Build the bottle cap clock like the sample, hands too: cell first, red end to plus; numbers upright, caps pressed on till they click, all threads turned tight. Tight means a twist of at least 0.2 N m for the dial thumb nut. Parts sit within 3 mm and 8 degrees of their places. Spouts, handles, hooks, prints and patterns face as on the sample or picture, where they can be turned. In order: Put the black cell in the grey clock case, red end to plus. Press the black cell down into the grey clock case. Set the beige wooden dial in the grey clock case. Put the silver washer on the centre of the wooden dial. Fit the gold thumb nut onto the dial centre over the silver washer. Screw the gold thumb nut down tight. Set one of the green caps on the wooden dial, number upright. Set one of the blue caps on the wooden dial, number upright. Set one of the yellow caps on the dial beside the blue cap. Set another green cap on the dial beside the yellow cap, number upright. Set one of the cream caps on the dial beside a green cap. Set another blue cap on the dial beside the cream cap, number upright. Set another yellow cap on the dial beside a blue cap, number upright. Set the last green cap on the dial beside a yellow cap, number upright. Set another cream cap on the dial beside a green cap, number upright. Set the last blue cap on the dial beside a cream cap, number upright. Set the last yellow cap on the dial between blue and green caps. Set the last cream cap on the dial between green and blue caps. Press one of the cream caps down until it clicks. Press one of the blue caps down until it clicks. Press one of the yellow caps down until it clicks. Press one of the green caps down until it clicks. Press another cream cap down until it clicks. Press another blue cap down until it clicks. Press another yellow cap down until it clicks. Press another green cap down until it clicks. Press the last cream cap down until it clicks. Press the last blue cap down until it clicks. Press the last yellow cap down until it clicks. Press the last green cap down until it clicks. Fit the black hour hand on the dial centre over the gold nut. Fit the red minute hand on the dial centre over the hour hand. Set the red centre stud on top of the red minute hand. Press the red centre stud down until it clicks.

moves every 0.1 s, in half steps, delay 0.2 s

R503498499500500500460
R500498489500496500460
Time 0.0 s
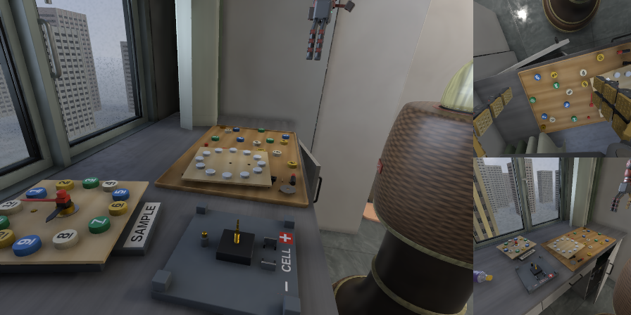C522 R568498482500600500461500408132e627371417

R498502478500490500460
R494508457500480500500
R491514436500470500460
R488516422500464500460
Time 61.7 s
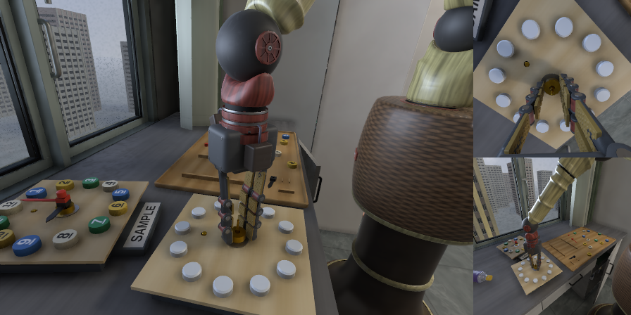C522 R501566332500600500589500546027e563420371

R503502503500612500500
R503502503500610500500
R505502504500610500500
R505502504502612501500
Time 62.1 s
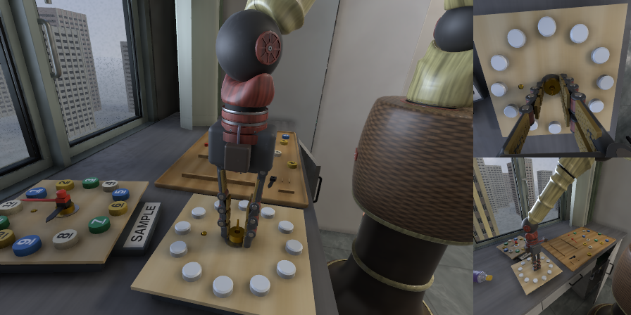C522 R501566332500600500595500469027e563420371

R505502504502612501500
R505502504500612500500
R505502504500612500500
R505502504503610499500
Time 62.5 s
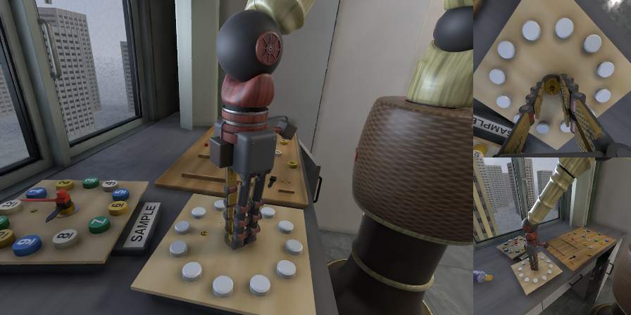C522 R501566332500600500546500411027e563420371

R506502502503610499500
R506502502500612500500
R506502502500612500500
R506502502501612498500
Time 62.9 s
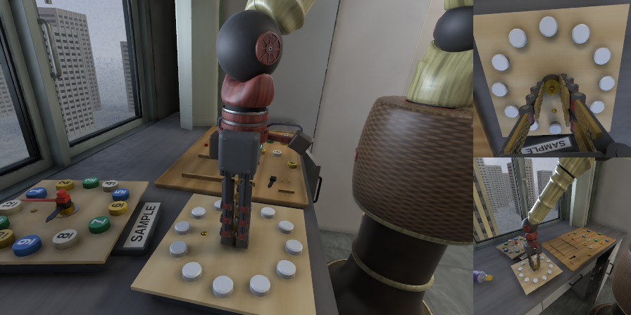C522 R501566332500600500470500405027e563420371

R506502502501612498500
R506502502501612498500
R506502502501610498500
R506502502501610498500
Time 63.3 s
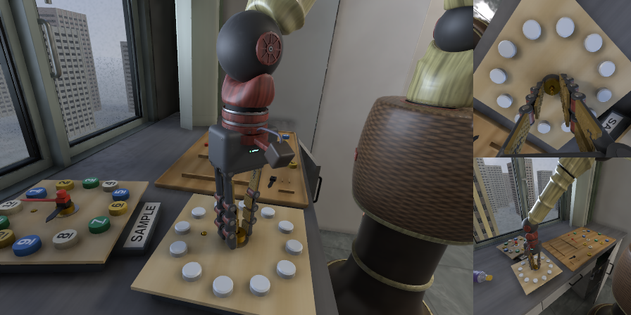C522 R501566332500600500411500454027e563420371

R506502502501612498500
R504502501501608498500
R504502501500588500500
R504502501500564500500
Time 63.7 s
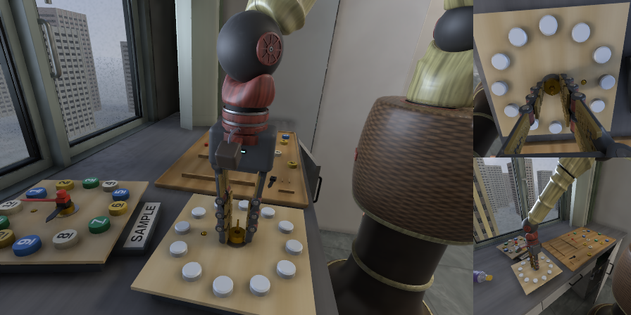C522 R501566332500600500405500530027e563420371

R504498501500534500500
R504496501500514500510
R504496501500502500508
hold
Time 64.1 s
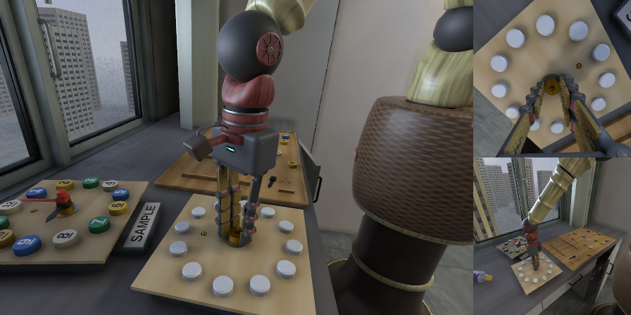C522 R501566332500600500429500571027e563420370

Re485506494
hold
hold
R502496501
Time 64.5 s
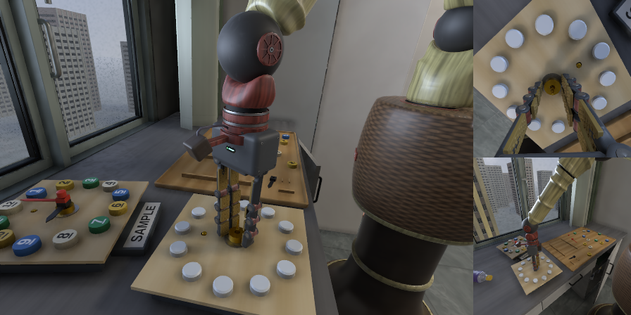C522 R501566332500600500430500571035e563420370

hold
hold
R502496501500486500500
R502496501500466500500
R502496501498434499500
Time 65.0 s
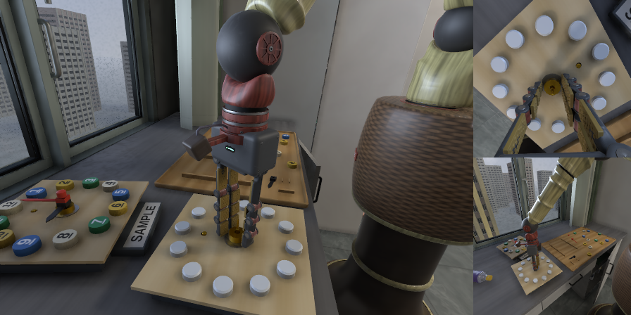C522 R501566332500600500429500571035e563419370

R504496501498408499500
R504496501500394500500
R504496501500390500500
R504496501500388500500
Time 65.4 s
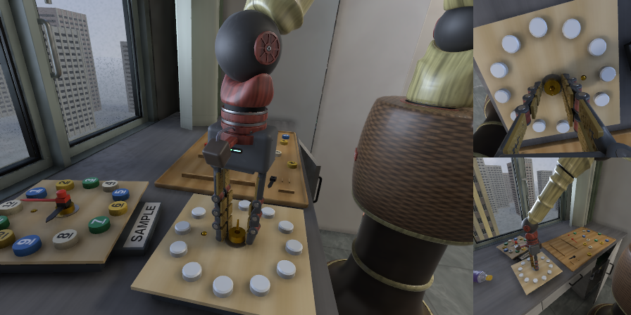C522 R501566332500600500404501527035e563419370

R501498503500390500500
R502496501500390500500
R502496501500390500500
R504496501500390500500
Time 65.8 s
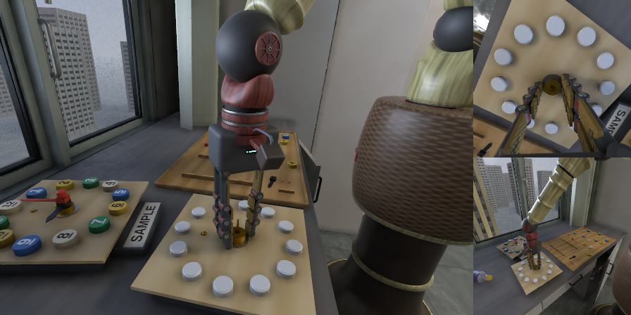C522 R501566332500600500413500451035e563420370

R503496503498390499500
R502496501498390499500
R502496501500390500500
R502496501500388500500
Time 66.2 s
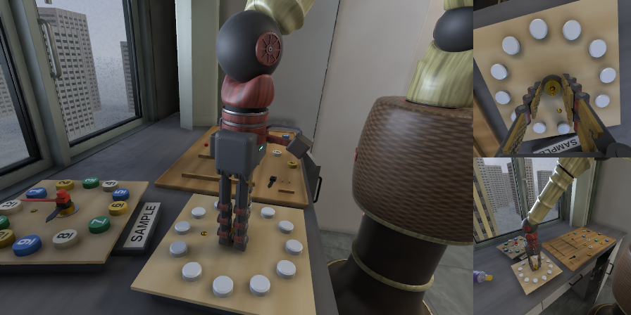C522 R501566332500600500473500404035e563420370

R502496501500388500500
R501496503499390502500
R502496501499390502500
R502496501500390500500
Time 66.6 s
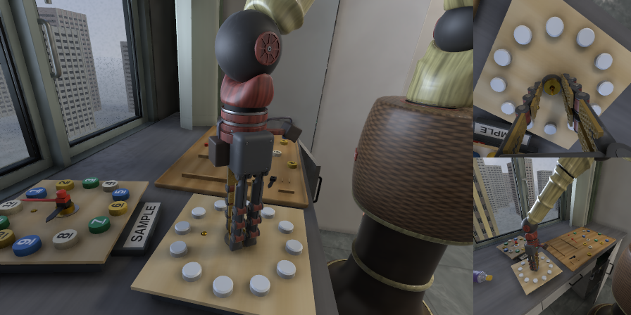C522 R501566332500600500549500413035e563420370

R502496501500390500500
R502496501500390500500
R502496501500390500500
R502496501500390500500
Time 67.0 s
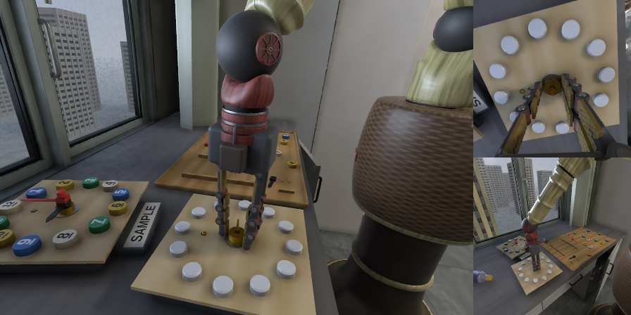C522 R501566332500600500596500473035e563420370

R504496501500390500500
R504496501500390500500
R504496501500390500500
R502496501498390499500
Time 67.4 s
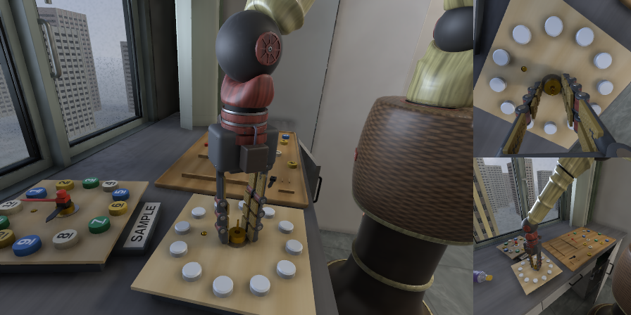C522 R501566332500600500587500549035e563420370

R503496499498388499500
R502496501500388500500
R504496501499394502500
R504496501499414502500
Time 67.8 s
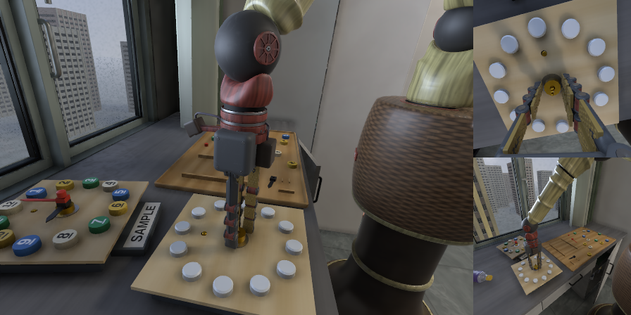C522 R501566332500600500527500596035e563420370

R504496501500438500500
R502496501500466500500
hold
hold
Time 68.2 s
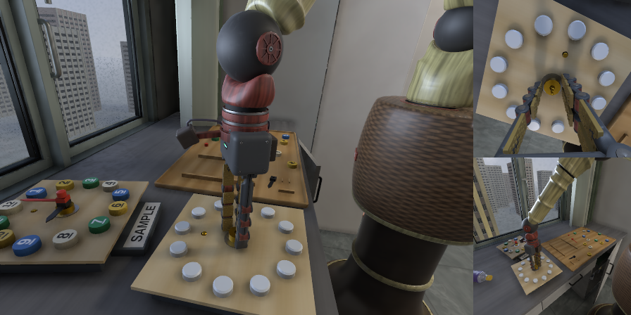C522 R501566332500600500472500596035e563420370

R504496501500500500465
hold
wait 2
R502496501
hold
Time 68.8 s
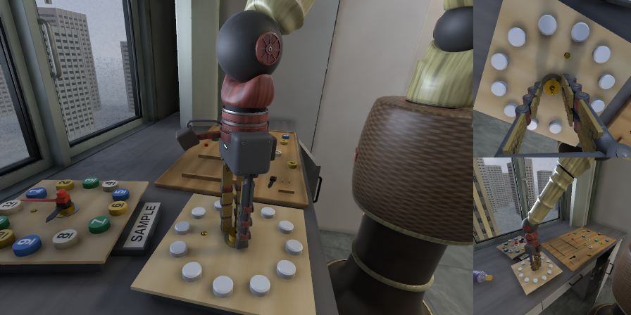C522 R501566332500600500469500595035e563420370

hold
hold
hold
hold
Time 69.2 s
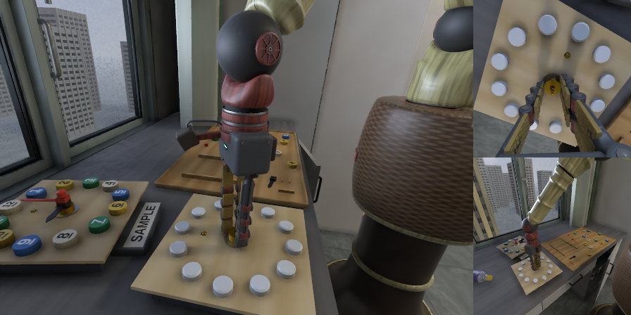C522 R501566332500600500470500595028e563420370

hold
hold
R504498501500516500500
R504502501500534500500
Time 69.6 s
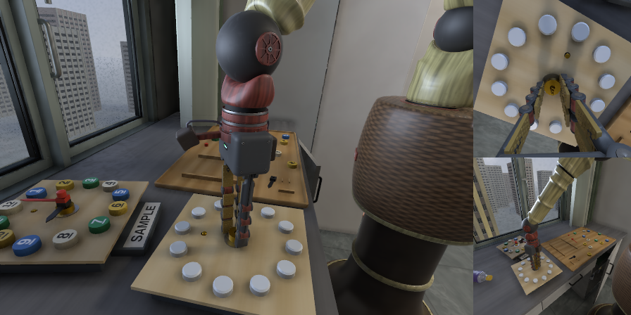C522 R501566332500600500470500595027e563420370

R504502501500566500500
R504502501500592500500
R504502501500608500500
R504502501500612500500
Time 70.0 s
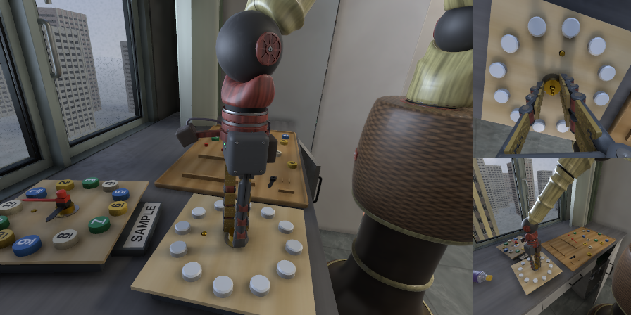C522 R501566332500600500493500600027e563420370

R504502501500612500500
R504502501500610500500
R503502503500610500500
R505502504500612500500
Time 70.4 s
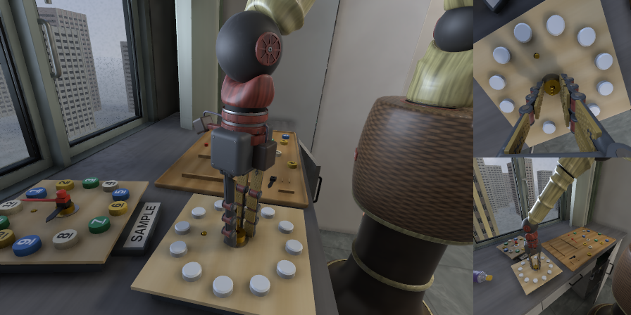C522 R501566332500600500565500576027e563420370

R506502502500612500500
R506502502500612500500
R506502502500612500500
R506502502500612500500
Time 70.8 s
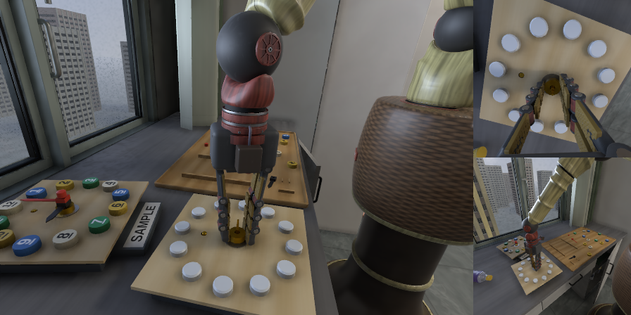C522 R501566332500600500600500508027e563420370

R506502502501610498500
R506502502501610498500
R506502502500612500500
R506502502501612498500
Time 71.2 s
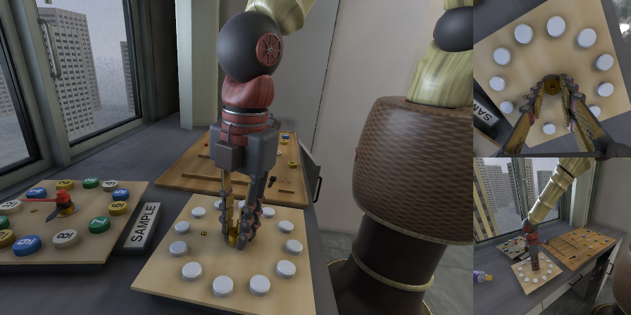C522 R501566332500600500576500435027e563420370

R506502502501612498500
R506502500500612500500
R506502500500612500500
R506502500500610500500
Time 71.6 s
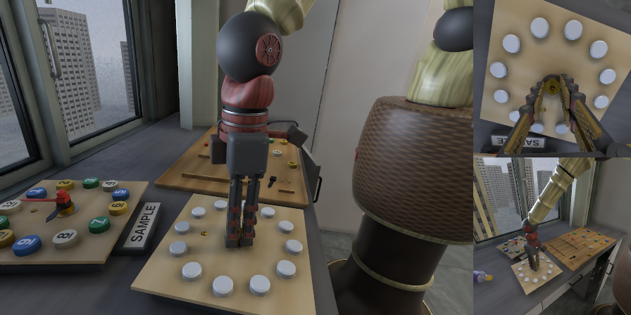C522 R501566332500600500508500400027e563420370

R506502500500610500500
R506502500500612500500
R506502500500612500500
R504502500500612500500
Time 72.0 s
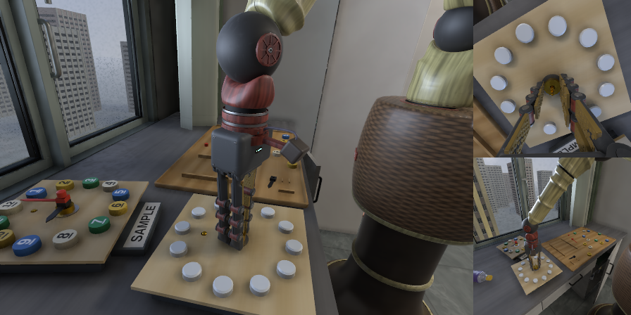C522 R501566332500600500436500423027e563420370

R504502500500612500500
R504502500500612500500
R504502500500612500500
R504502500500608500500
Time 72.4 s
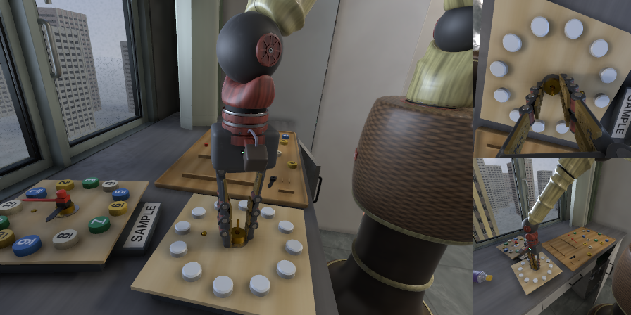C522 R501566332500600500400500492027e563420370

R504502500500588500500
R504502501500562500500
R504500501500534500500
R502496501500514500510
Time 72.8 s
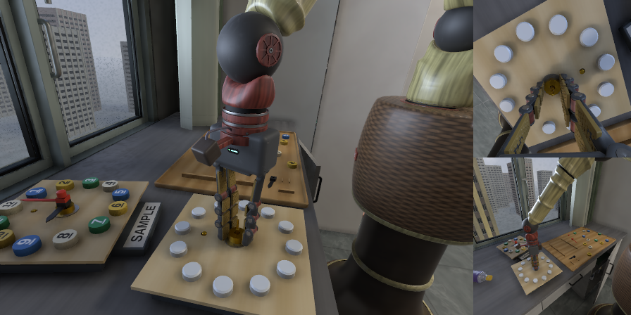C522 R501567332500600500420500560027e563420370

R502496501500502500508
R502496501500500500500
hold
hold
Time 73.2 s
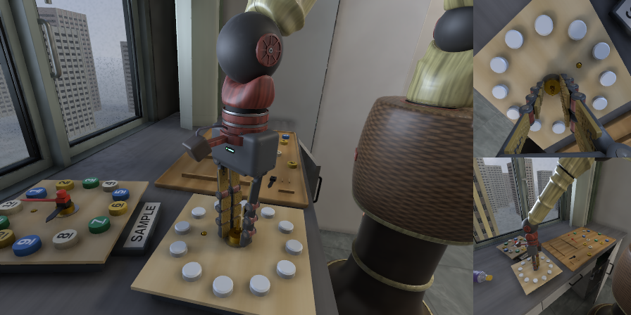C522 R501567332500600500430500572027e563420370

hold
hold
hold
hold
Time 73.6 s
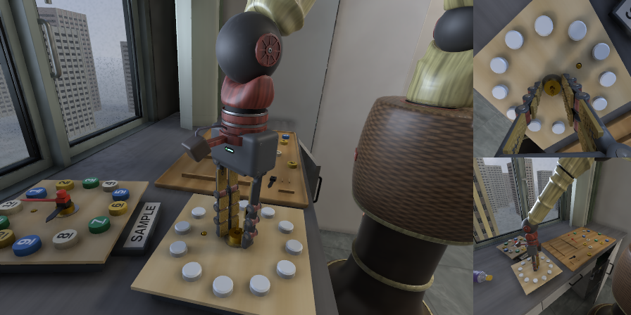C522 R501567332500600500430500572035e563420370

hold
R504496501
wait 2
R504496501
hold
R504496501500498500500
R502496501500486500500
R502496501500466500500
R502496501500434500500
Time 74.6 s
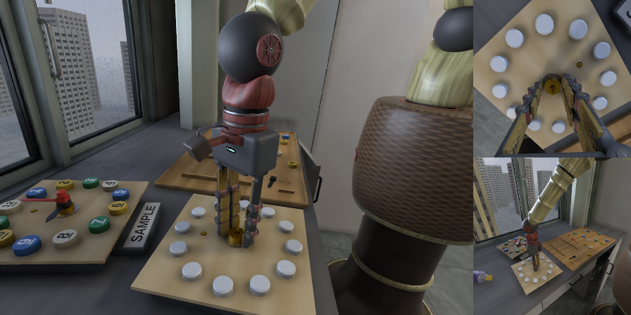C522 R502566332500600500429500571035e563420370

R504496501500408500500
R504496501500394500500
R504496501498390499500
R502496501498388499500
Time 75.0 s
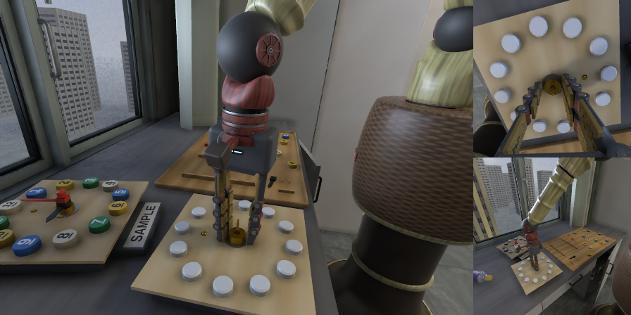C522 R501566332500600500404500527035e563420370

R501496503500390500500
R503496503500390500500
R504496501500390500500
R502496501500390500500
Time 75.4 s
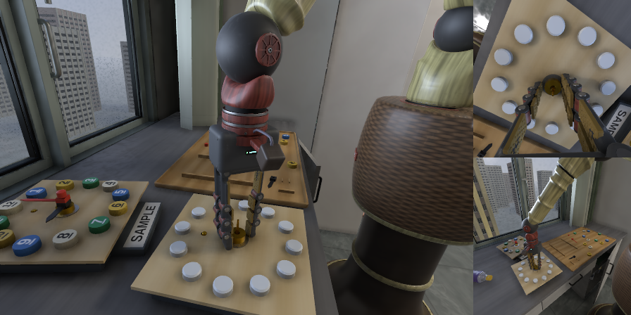C522 R501566332500600500413501451035e563420370

R502496501500390500500
R502496501498390499500
R502496501498390499500
R501496503500390500500
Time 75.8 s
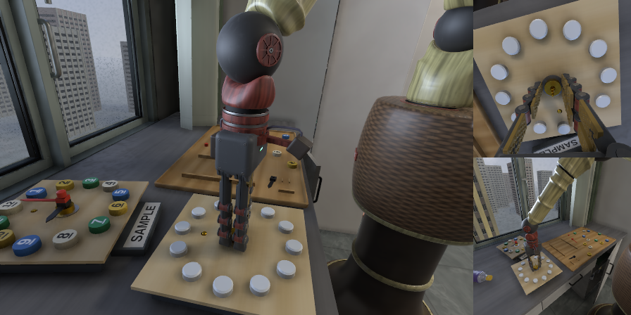C522 R502566332500600501473501404035e563420370

R501496503499388502500
R504496501500388500500
R504496501500390500500
R503496499500390500500
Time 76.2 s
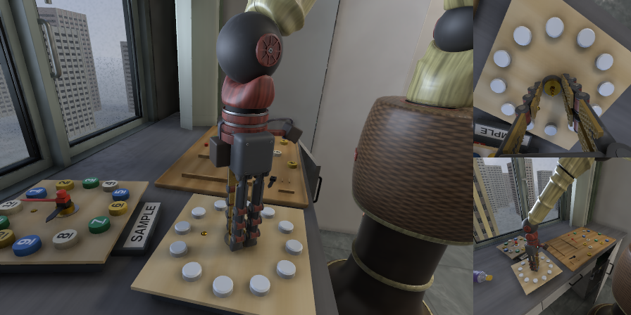C522 R501567332500600500549500413035e563420370

R502496501500390500500
R502496501500390500500
R502496501498390499500
R502496501498390499500
